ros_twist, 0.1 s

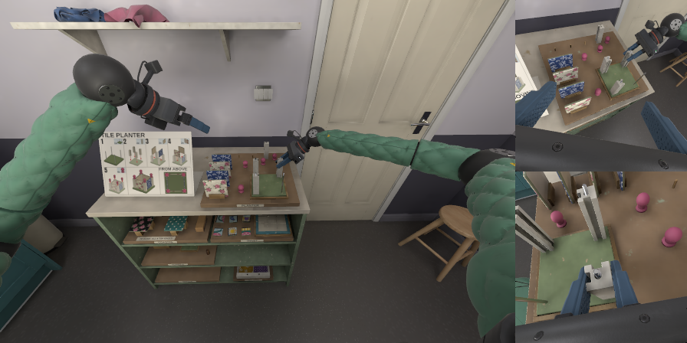R 834 -258 119, 13 72 -68, 98 -17 0, 25. L 676 76 411, 53 -53 -66, -69 -72 2, 110. Base. Camera 149 -19 623, 78 -15 -61, -19 -98 0

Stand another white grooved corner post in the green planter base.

right_twist: {linear: {x: 0.000, y: 0.000, z: 0.000}, angular: {x: 0.00, y: 0.00, z: 0.00}}
right_gripper: {position: 0.054}
left_twist: {linear: {x: 0.000, y: 0.000, z: 0.000}, angular: {x: 0.00, y: 0.00, z: 0.00}}
left_gripper: {position: 0.110}
cmd_vel: {linear: {x: 0.000, y: 0.000}, angular: {z: 0.00}}
